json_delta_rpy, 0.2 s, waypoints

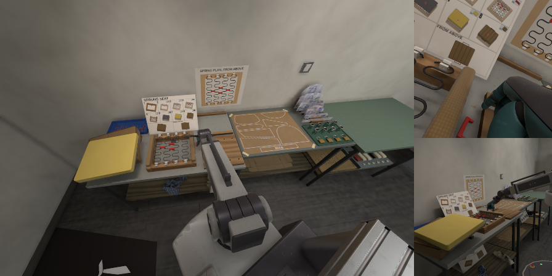R 638 -168 854, 12 17 -98, 83 -56 0, 31, tips 15 13 122, 15 82 123, 6 36 87, -9 32 79, -18 32 71. Base. Camera 20 130 1683, 55 -34 -76, -52 -85 0

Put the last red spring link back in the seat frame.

{"arm": {"position": {"x": 4.7, "y": 3.5, "z": -21.9}, "rotation": {"roll": -0.6, "pitch": 0.3, "yaw": 0.2}, "grip": 0.34, "thumb": {"thumb_x": 0.0, "thumb_y": -0.2, "thumb_z": 0.0}, "index": {"index_x": -0.1, "index_y": 0.3, "index_z": 0.1}, "middle": {"middle_x": 0.0, "middle_y": 0.0, "middle_z": 0.1}, "ring": {"ring_x": 0.0, "ring_y": 0.0, "ring_z": -1.3}, "little": {"little_x": 0.4, "little_y": 0.3, "little_z": 0.7}}, "base": {"forward": 0.1, "left": -0.3, "turn_left": 0.0}}
